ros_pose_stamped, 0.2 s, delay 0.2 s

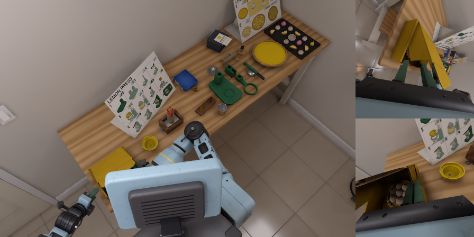R 480 -89 133, 87 -5 -49, -10 -99 -8, 2. L 460 142 177, 38 -61 -69, 15 -70 70, 33. Base. Camera -34 40 1451, 37 -31 -87, -65 -76 -1
right_pose: {position: {x: 0.4800, y: -0.0892, z: 0.1329}, orientation: {x: -0.862, y: 0.065, z: -0.503, w: 0.010}}
right_gripper: {position: 0.0020}
left_pose: {position: {x: 0.4596, y: 0.1418, z: 0.1771}, orientation: {x: 0.908, y: 0.143, z: 0.152, w: 0.362}}
left_gripper: {position: 0.0330}
base: {forward: 0.0000, left: 0.0000, turn_left: 0.000}

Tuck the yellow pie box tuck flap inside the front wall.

right_pose: {position: {x: 0.4803, y: -0.0892, z: 0.1320}, orientation: {x: -0.864, y: 0.065, z: -0.499, w: 0.011}}
right_gripper: {position: 0.0004}
left_pose: {position: {x: 0.4598, y: 0.1381, z: 0.1911}, orientation: {x: 0.849, y: 0.186, z: -0.007, w: 0.494}}
base: {forward: 0.0001, left: -0.0001, turn_left: 0.000}
